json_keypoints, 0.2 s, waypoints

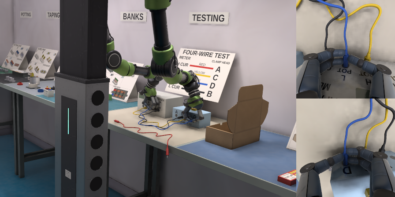R 520 -92 33, 1 14 -99, -7 99 14, 5, tips 0 -12 127, 12 9 130, -12 11 131. L 521 229 32, -2 -15 -99, 5 99 -15, 6, tips 0 12 126, 12 -9 130, -12 -11 130. Base. Camera -957 -1302 528, 68 71 -19, 73 -68 5
{"right": {"points": [518.8, -108.5, 152.1, 520.6, -104.3, 31.5, 518.9, -79.4, 35.0], "thumb": [0.0, -12.4, 126.8], "index": [11.5, 9.3, 130.1], "middle": [-11.5, 10.5, 130.7]}, "left": {"points": [523.4, 246.9, 150.8, 521.9, 242.0, 30.2, 520.6, 216.8, 33.9], "thumb": [0.0, 12.4, 126.5], "index": [11.5, -9.4, 129.8], "middle": [-11.5, -11.0, 129.7]}, "base": [0.0, 0.0, 0.000]}

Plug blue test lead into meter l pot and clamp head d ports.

{"right": {"points": [515.0, -109.0, 164.5, 517.1, -111.1, 43.1, 514.6, -73.8, 48.3], "thumb": [0.0, -18.9, 129.9], "index": [11.5, 18.0, 131.1], "middle": [-11.5, 17.7, 130.7]}, "left": {"points": [521.4, 246.9, 162.6, 520.2, 248.3, 41.1, 518.3, 210.7, 46.7], "thumb": [0.0, 19.0, 129.5], "index": [11.5, -18.1, 130.8], "middle": [-11.5, -18.1, 130.7]}}
